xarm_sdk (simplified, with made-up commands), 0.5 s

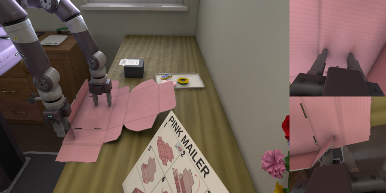R 400 -181 835, 0 0 -100, 1 -100 0, 30. L 494 52 795, 0 0 -100, -100 0 0, 55. Base. Camera 748 -732 1383, -6 82 -57, 100 6 -1
right.set_servo_cartesian([399.6, -181.0, 835.3, -180.0, -0.1, 0.4])
right.set_gripper_position(270)
left.set_servo_cartesian([494.0, 52.4, 794.8, -179.8, 0.0, -89.9])
left.set_gripper_position(494)
base.move(0.0, 0.0, 0.0)

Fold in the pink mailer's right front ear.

right.set_servo_cartesian([406.6, -88.4, 837.1, -180.0, -0.2, 0.3])
right.set_gripper_position(271)
left.set_servo_cartesian([492.3, 53.6, 780.4, -179.7, -0.2, -90.0])
